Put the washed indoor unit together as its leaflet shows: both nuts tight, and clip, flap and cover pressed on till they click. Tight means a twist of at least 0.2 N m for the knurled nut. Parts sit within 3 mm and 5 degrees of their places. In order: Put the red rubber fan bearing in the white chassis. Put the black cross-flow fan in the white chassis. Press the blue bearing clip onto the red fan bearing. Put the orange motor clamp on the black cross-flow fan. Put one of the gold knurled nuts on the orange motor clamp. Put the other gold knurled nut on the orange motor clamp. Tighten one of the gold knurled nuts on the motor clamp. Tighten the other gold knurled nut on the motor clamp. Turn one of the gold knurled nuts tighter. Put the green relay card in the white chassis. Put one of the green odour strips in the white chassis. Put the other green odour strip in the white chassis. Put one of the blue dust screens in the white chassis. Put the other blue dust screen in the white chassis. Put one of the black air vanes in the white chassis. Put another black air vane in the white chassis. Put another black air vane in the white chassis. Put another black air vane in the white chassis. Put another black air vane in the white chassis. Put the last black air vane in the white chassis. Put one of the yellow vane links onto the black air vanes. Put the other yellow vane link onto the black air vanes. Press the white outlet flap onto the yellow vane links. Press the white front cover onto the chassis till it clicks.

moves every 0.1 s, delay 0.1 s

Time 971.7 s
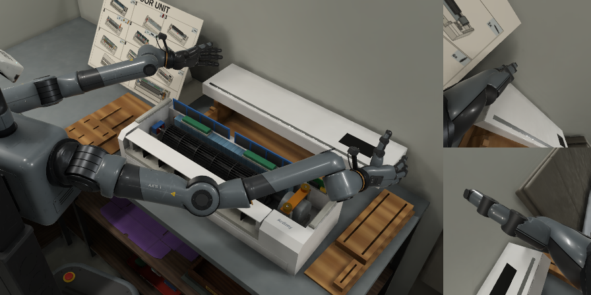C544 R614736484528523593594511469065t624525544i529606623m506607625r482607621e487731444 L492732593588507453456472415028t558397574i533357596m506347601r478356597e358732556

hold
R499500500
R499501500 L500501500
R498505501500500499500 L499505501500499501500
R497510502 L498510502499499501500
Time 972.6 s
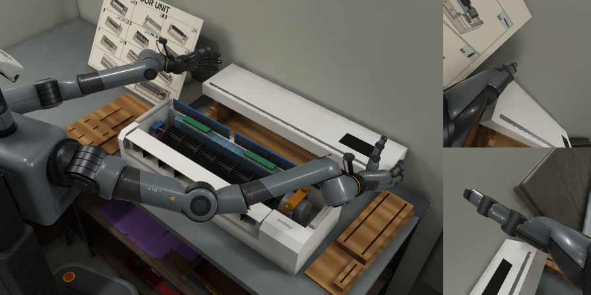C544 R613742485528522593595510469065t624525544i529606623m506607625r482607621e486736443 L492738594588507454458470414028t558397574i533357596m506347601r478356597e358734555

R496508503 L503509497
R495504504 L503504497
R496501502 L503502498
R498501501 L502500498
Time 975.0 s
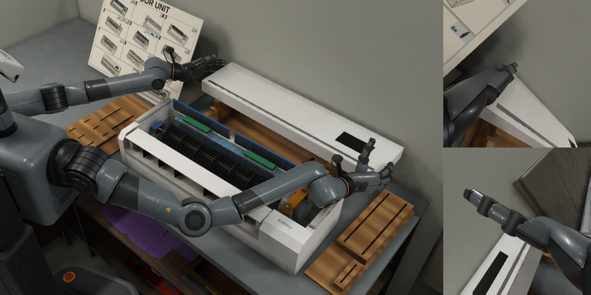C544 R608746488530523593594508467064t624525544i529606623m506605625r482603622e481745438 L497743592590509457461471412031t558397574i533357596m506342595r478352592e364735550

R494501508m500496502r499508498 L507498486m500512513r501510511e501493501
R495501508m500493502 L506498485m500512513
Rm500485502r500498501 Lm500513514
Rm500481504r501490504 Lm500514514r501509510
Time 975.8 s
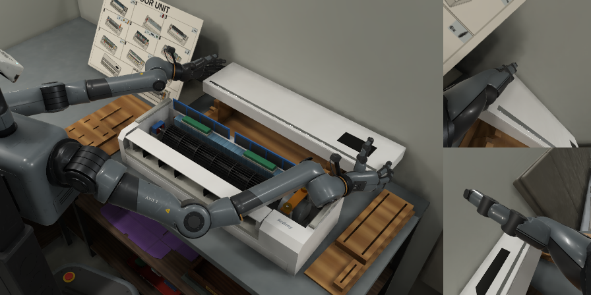C544 R607746489530523592594508467069t624525544i529606623m506614623r481612619e481746437 L498743592590510458462472412029t558397574i533357596m506346599r478355597e365734550

R497497507 L504494484m500515515
R496493507 L503491483m500515514
R496490506 L503488482
R494487504 L501485481
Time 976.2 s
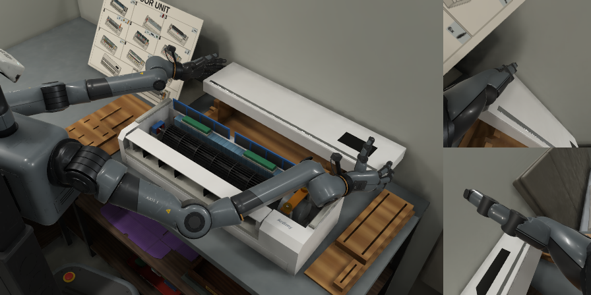C544 R607746489530523592594509467069t624525544i529606623m506614623r481612619e481746437 L498742592590510458463471412029t558397574i533357596m506347601r478356598e364734550

R492485503 L500484480m500515514
R493489504 L501487481m500515514r501507507
R495494506
L504495484
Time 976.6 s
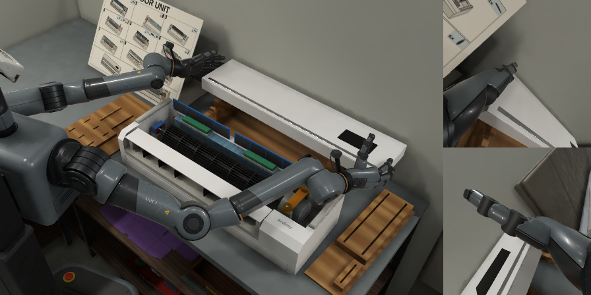C544 R606742488531523592594509467069t624525544i529606623m506614623r481613619e481746435 L497738591590510459463470412028t558397574i533357596m506347601r478357598e363735551

hold
Lm500515515
Lr501506507
R494496505 L502494482r501506507
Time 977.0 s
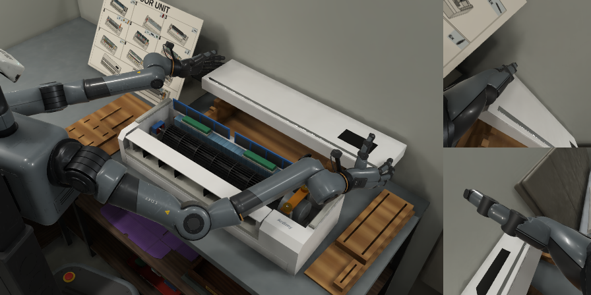C544 R606742488530523592594509467069t624525544i529606623m506614623r481613619e481746435 L497739591590510459463470412029t558397574i533357596m506346601r478356598e362735551

R492495502 L500494479m500515515
R488494498e495502487 L497493476m500515514r501507507
R485492494 L494490473r501508507
R484489493 L492488471m500514514r501507507
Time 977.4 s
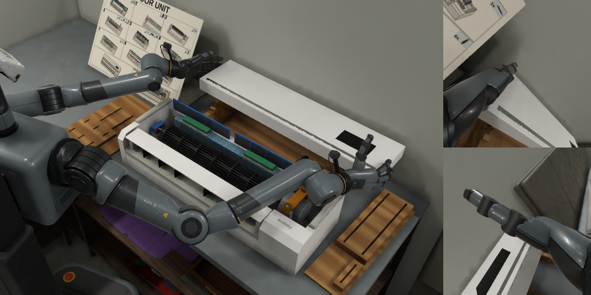C544 R604741486530524592594509467069t624525544i529606623m506614623r481612619e479747432 L494738588591510459463470412029t558397574i533357596m506346601r478356597e360738552

R483488493 L492487471m500516515r501506506
R487490497 L496489476
R492494502 L502493482m500516515
Lm500516515
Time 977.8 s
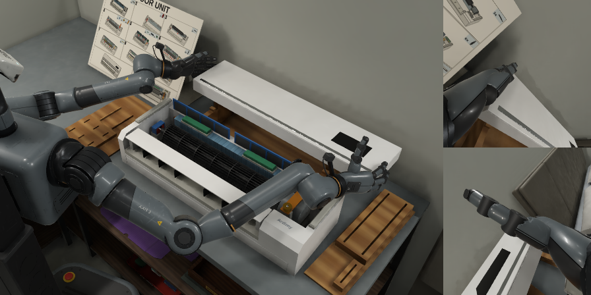C544 R600738481531523592594509467069t624525544i529606623m506614623r481612619e476749426 L490734583591510459463470412029t558397574i533357596m506346601r478356597e354745552

Lm500517515
hold
R495495507 L505494486
R496489507e501492500 L505488486m500517516e500485505
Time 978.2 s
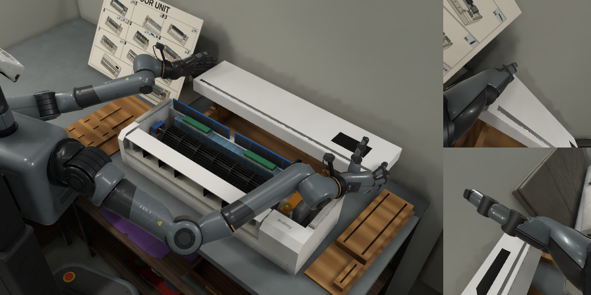C544 R600738480530523592594509467069t624525544i529606623m506614623r481613619e476749426 L490735583591510459463470412029t558397574i533357596m506346600r478356597e354745552

R496482507e501484501 L505481486e500477505
R495475507e501478501 L505474486m500518516e501472503
R495470507e501476501 L505470486e502471503
R496469507e502476501 L505469486e503471503
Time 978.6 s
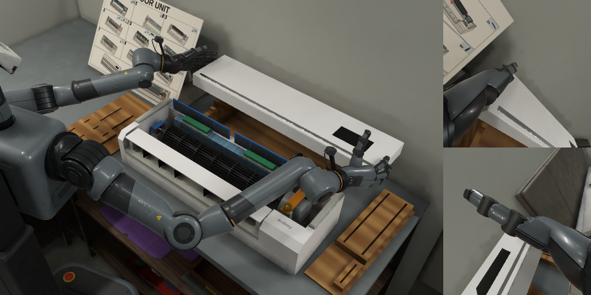C544 R600730480530523592594509467069t624525544i529606623m506614623r481613619e476743425 L490727583591510459463470412029t558397574i533357596m506347601r478356597e354738553

R496473507e502478501 L506472487m500518516r501505506e502473502
R496477507e501479501 L506475487e502474502
R496477507e501479501 L506476486e502474502
R496476507e501479501 L505475486r501505505e502474502
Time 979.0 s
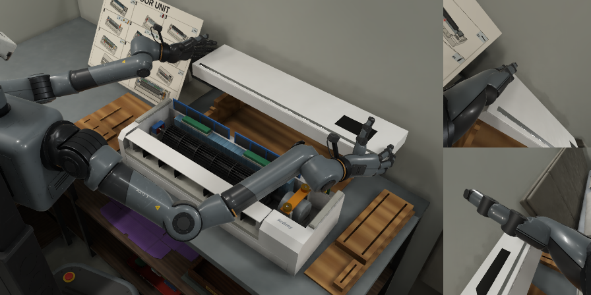C544 R600720480530523592594509467069t624525544i529606623m506614623r481613619e476733425 L490717583591510459463470412028t558397574i533357596m506347601r478356598e354729553

R495477507e501480501 L505476486r501504505e502475501
R495482507e500482502 L505481487m500518516e502477501
Re500489502 L506489487m500518517r501504504e502484501
Lr501508508
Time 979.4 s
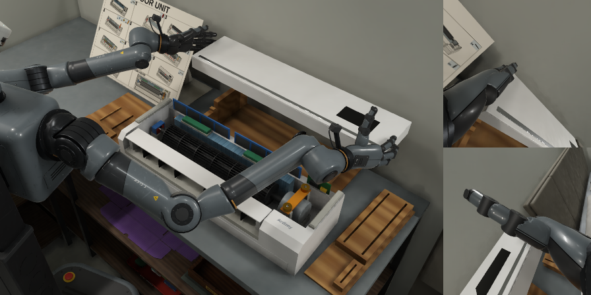C544 R600712480530523592594509467069t624525544i529606623m506614623r481613619e476724425 L490709583591510459463470412028t558397574i533357596m506347601r478356598e354720553

Lr501509508
Lm500518516r501504503
Lr500502501
R494495507 L504495484r500502500
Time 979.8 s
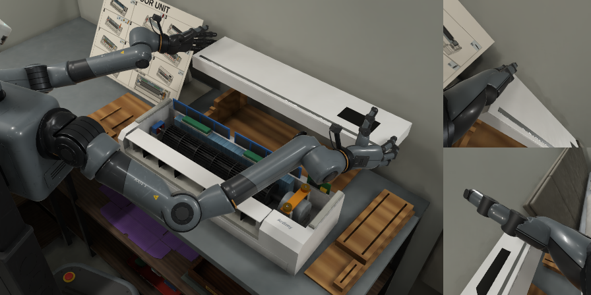C544 R600713480530523592594509467069t624525544i529606623m506615623r481613619e476724426 L490710583591510459464470412028t558397574i533357596m506349603r478358600e354719553

R487498502 L496498478
R478502495 L486501471m500517514r500503501
R469505488502496501500 L477502465499506497500m500517515r501504502e474520502
R464505485 L472503462r500502501e468518505
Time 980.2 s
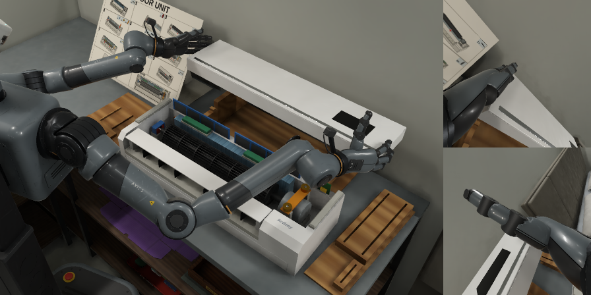C544 R595715477530524592594509467069t624525544i529606623m506615623r481613619e472727422 L484711579591510460464470412028t558397574i533357596m506347601r478357597e350724552

R463505483 L470505460499506497500r500501500e467519501
R463506484502496500500 L470506461r500503504e470524493
R464507484 L470506462500507497500m500518517r500499500e472525488
R464508484 L471506462r501503505e471521488
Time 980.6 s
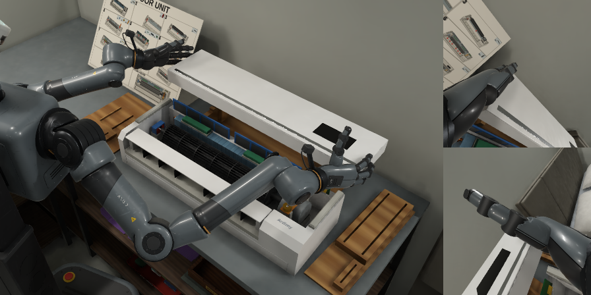C544 R580719467529523593594510468069t624525544i529606623m506615623r481613619e460734412 L468714567592510461465470411029t558397574i533357596m506346600r478356595e336736550

R464508484502496500500 L471507462499506497500m500519518r500501502e470517489
R464509485 L470509463499506498500m500521519r501503504e470516488
R468510487r501491503 L474510466r501504505e473514488
R472511489501496500500 L480510469m500521519r501505506e476511488
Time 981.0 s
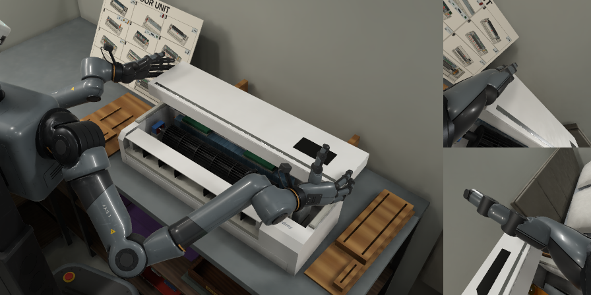C544 R566723457529522593595509469069t624525544i529606623m506615623r481613619e445738404 L453719555592511462466471410029t558397574i533357596m506345599r478355595e323746543

R476513492 L485512473499507497500m500522519r501505506e479508489
R480513494502496501500 L488512475r501505506e481507490
R481513496 L490512476m500522519e483506490
R483513497 L492512477m500522519e485504491
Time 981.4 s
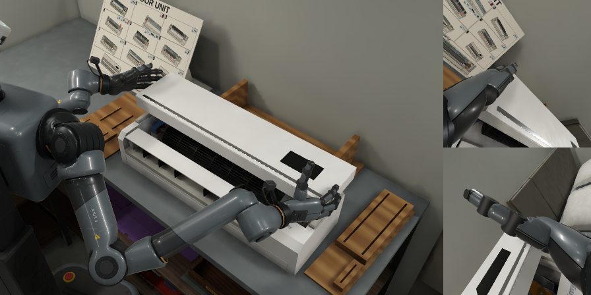C544 R558730450528522594595509470069t624525544i529606623m506615623r481613619e435740400 L445725548592511462467471410029t558397574i533357596m506346600r478356597e313752535

R487509501 L497508481e489501496
R492503505 L502503486e495498503
hold
hold
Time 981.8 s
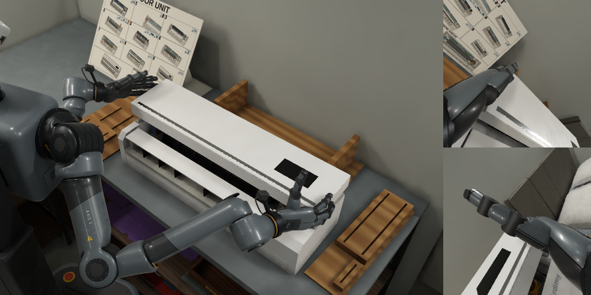C544 R555733447528522594595509470069t624525544i529606623m506615623r481613619e430741399 L441728545592511462467471410029t558397574i533357596m506346600r478356597e308754531

Lm500523519
Lm500523520
R496499509
hold
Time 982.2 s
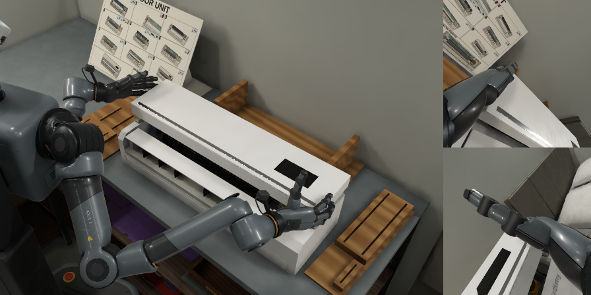C544 R555733447528522594595509470069t624525544i529606623m506615623r481614619e430741399 L441729545592511462467471410029t558397574i533357596m506346600r478356597e308754531

hold
Lm500524520
hold
R496500510500497501500 L506500491498507497500
R496503512499497502500 L506504492497506497500
R496506512 L506506491m500524520
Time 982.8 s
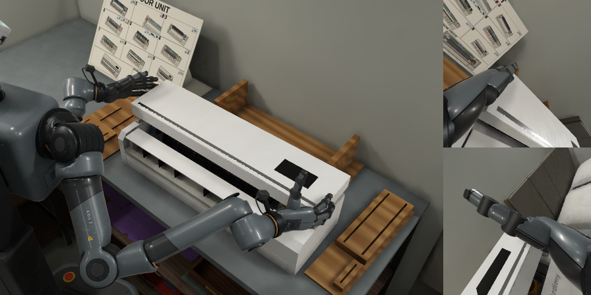C544 R555734447528523593595509469069t624525544i529606623m506615623r481613619e430741399 L441729546592511462467471410029t558397574i533357596m506347601r478356597e308754531

R496507510 L506506490498507497500r501504504
R496507509 L506505490
R496505509 L505504490
R496504509 L505502490m500525520
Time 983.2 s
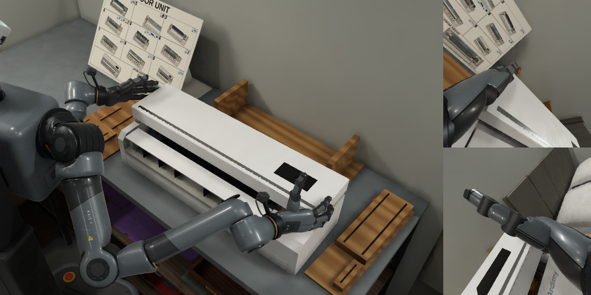C544 R555737448528524593595510469069t624525544i529606623m506615623r481614619e429741399 L441733546592511463467470410029t558397574i533357596m506347601r478356597e308755529

R496504510 L506502490
R496504510 L506502490
R496504510 L506502490m500524520
R496504509 L506503489
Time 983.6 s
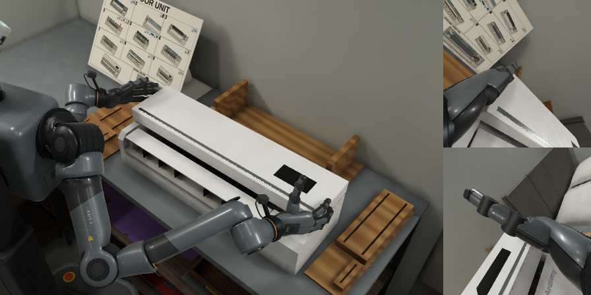C544 R555739448528524593595510469069t624525544i529606623m506615623r481614619e429742400 L441735546592511463467470410028t558397574i533357596m506347601r478357598e307756528

R496505509 L506503489
R496505510 L506502490r501503503
R497504510 L507501490
R497503509 L506501490
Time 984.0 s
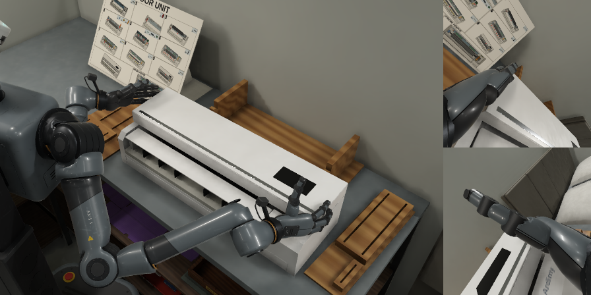C544 R555742448527524593595510470069t624525544i529606623m506615623r481614619e429742400 L441738546592511463467470410028t558397574i533357596m506347601r478356597e306756526

R496501509 L506500489r501503504
Lr501502503
Lr501503504
Lm500525521r501503503
hold
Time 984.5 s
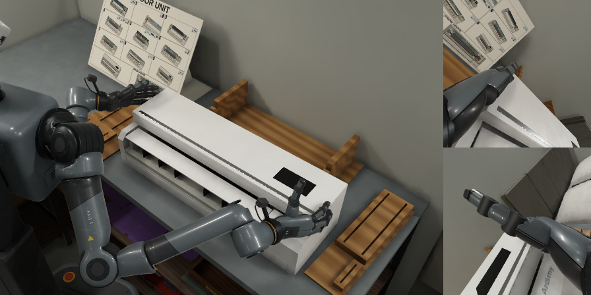C544 R555742448528524593595509469069t624525544i529606623m506616623r481614619e429742401 L441738546592511463467471410029t558397574i533357596m506347601r478356597e306757526

hold
R500500506 L503499493
R503500503 L499499496m500526521
R506499500 L496498499e489490517
R509499497501497501500m500484503 L494497501r500499500e487489517
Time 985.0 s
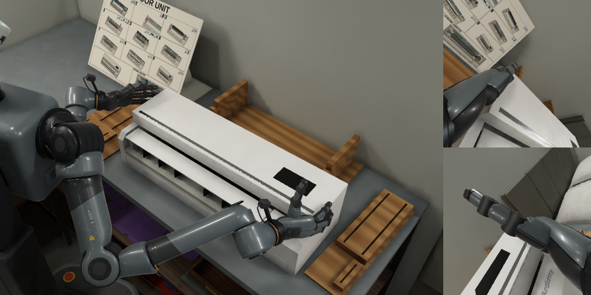C544 R556743447527524593595510470067t624525544i529606623m506610624r482609620e430742401 L440738547592510461466471411027t558397574i533357596m506350605r478358600e305756526

R509498495m500487502r500495502 L493497501m500522516r500498498
R508496495m500490501 L493495501m500520514r500498497
R506490495 L495487500m500515510r500498497
R505483496 L497477499m500511507r500497497
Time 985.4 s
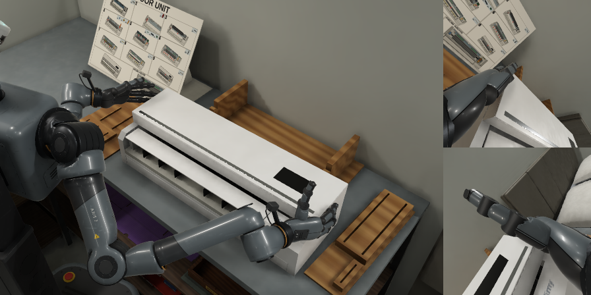C544 R560741446524523594596511473060t624525544i529606623m506597627r482603623e434740400 L436737549591509459463470412020t558397574i533357596m506363616r478358601e300753530

R503474497 L499465498m500505503
R501467500 L502462497499501500500m500487491r500497497e508488522
R497471512497500502500 L511471486495501502500m500481486r500498497
R494480525494501504500 L519487475492501504500m500484487
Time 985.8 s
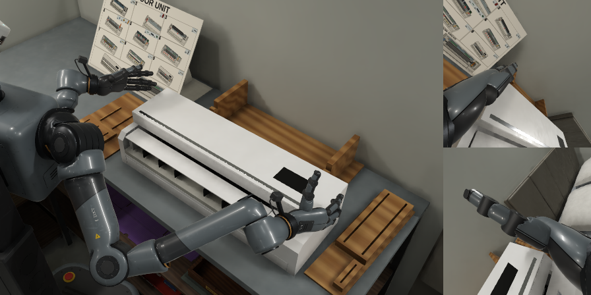C544 R561730445524524594596511473059t624525544i529606623m506595627r482603623e437737398 L437723548590508457462468413020t558397574i533357596m506363616r478355597e302749537

R492490533493501506500 L519500475493501504500m500491491
R492497534493501506500 L514509482496501503500m500493493r500499498
R493504528494501504500 L507508491498501502500r500499498
R495509519496500503500 L502505498499500501500r500498497
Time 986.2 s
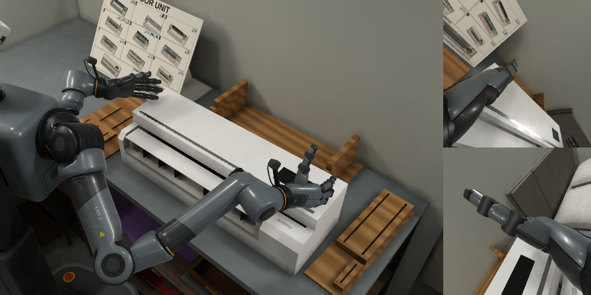C544 R557726459523536591594516470059t624525544i529606623m506595627r482603623e439734397 L444723538589509455462458417028t558397574i533357596m506348603r478357599e312751537

R497508509 Lr500498497
R500504502
hold
R500500500 Lm500500499
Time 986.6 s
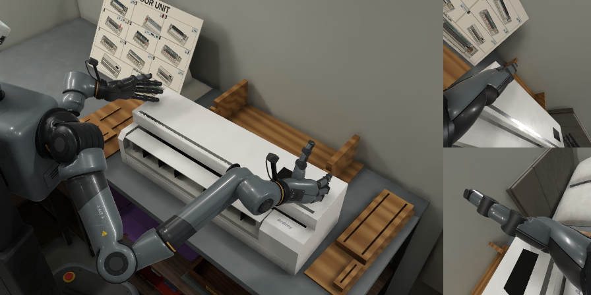C544 R557729462522538590594517469059t624525544i529606623m506595627r482603623e440735398 L444724538589509455463458417028t558397574i533357596m506347602r478358601e313751536

R499499501499500500500
hold
R500500500
R500501499 L500500499
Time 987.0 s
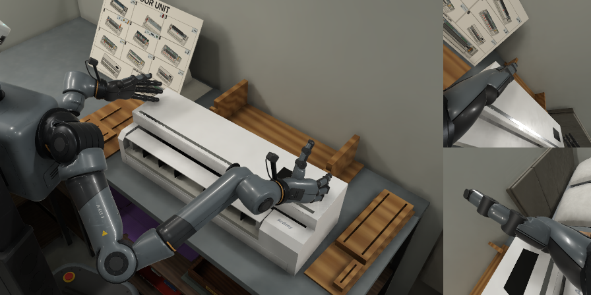C544 R556729462522539589594517469059t624525544i529606623m506595627r482603623e440735398 L444724538589509455463458417028t558397574i533357596m506347601r478359601e313751536

R500504500 L500504499m500500501
R500507500 L499507500
R500509500 L499509501
R499510500 L500510500r500498497
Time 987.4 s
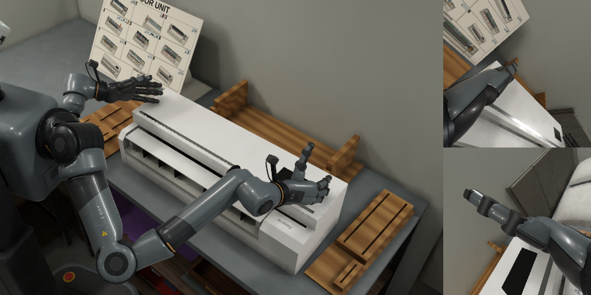C544 R557731462522539589594517469059t624525544i529606623m506595627r482603623e440736398 L444726538589509455463458417028t558397574i533357596m506347601r478359601e312752536

R500510500 L501513500m500500499
R501513500 L501516500r500496495e496501498
R501515500 L502517500m500500499r499495494
R502516500 L503518501r499494492
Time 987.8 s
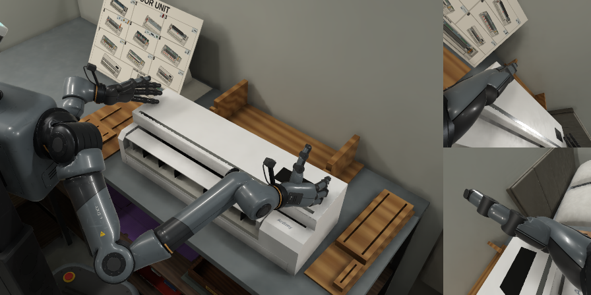C544 R556733462523538589594514470059t624525544i529606623m506595627r482603623e439737399 L443727538589509456462463415028t558397574i533357596m506347601r479361603e311752534

R502517500 L504518501r499494491
R503518500 L505519502r499493490
R503518500 L505518502r499493489
Lr499492488
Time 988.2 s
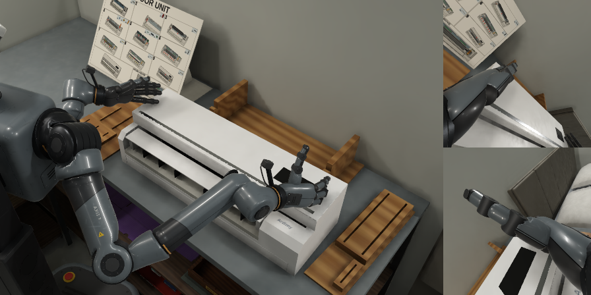C544 R556733462524538589595511470059t624525544i529606623m506595627r482602623e439737399 L443728537589509456461466414028t558397574i533357596m506347601r479361604e310753534

hold
Lr499492489
Lr499491489
Lr499490488
Lr499489488
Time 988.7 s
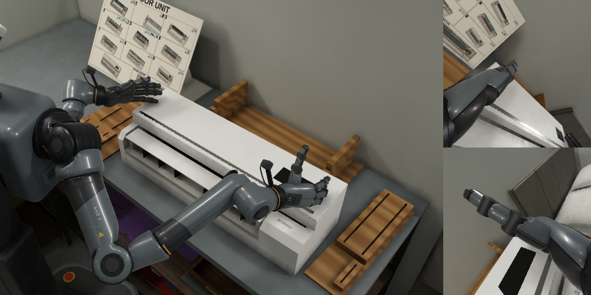C544 R556733462524538589595510470059t624525544i529606623m506595627r482602623e438738399 L443728537589509456461466414028t558397574i533357596m506347601r479360599e310753534

R503519500 L505518503r499490490
R503521500 L505520503r499489488
R503522500 L505521504r499491490
R504524500 L505522504r499490489
hold
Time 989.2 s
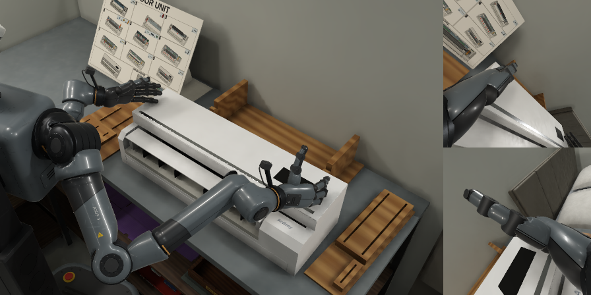C544 R556733462525537589595509470059t624525544i529606623m506595627r482602623e438738400 L443728537589509455460467414028t558397574i533357596m506347601r479360599e310753533

Lr499489488
Lr499490488
Lr499490489
hold
Lr499489488
R504522500 L506520505r499489487
